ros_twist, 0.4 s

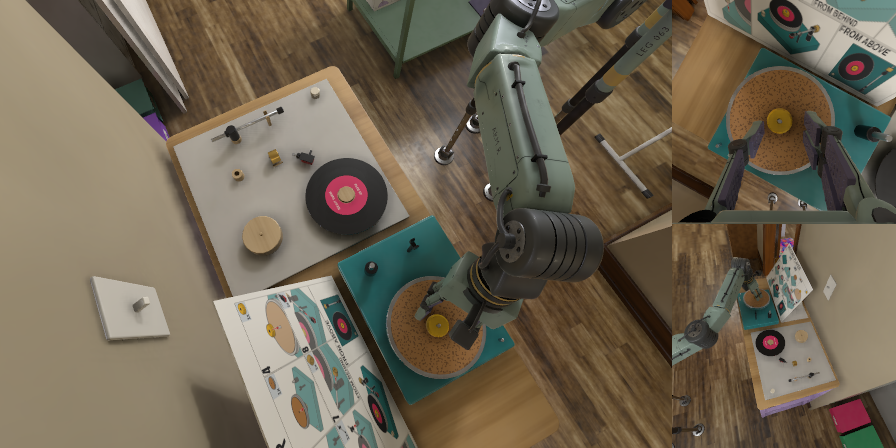R 936 136 122, 30 5 -95, 12 -99 -1, 50. Base. Camera 1047 31 683, -19 -22 -96, -67 75 -4

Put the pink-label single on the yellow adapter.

twist: {linear: {x: -0.099, y: -0.077, z: 0.041}, angular: {x: 0.25, y: -0.33, z: -1.42}}
gripper: {position: 0.045}
cmd_vel: {linear: {x: 0.000, y: 0.000}, angular: {z: 0.000}}
